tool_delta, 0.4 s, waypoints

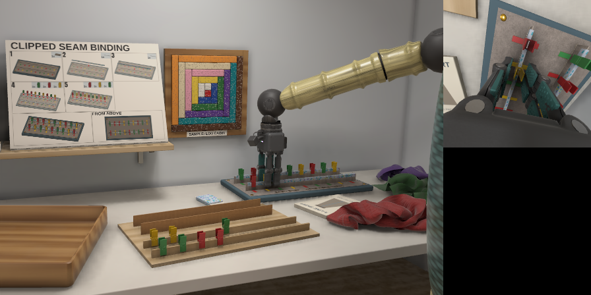R 151 366 1434, 0 100 0, -37 0 93, 28. Base. Camera 1200, 0 19 98, 100 -2 0

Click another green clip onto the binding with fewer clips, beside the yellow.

R501499469 B500500500
